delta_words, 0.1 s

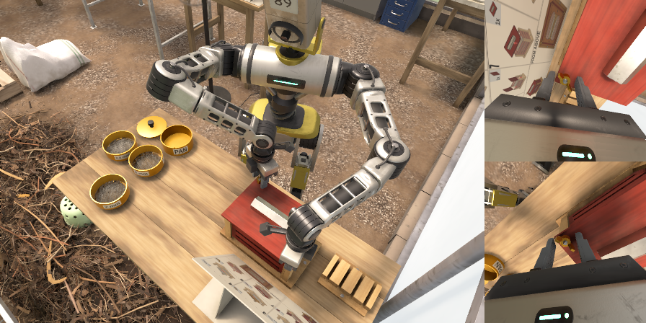R 68 841 587, 0 100 0, 49 0 -87, 40. L 146 840 324, 0 100 1, 50 -1 87, 39. Base. Camera 1012, 1 79 62, 100 -1 0

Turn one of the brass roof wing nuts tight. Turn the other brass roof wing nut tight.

R right 0 close 40 L right 0 close 33 B500500500
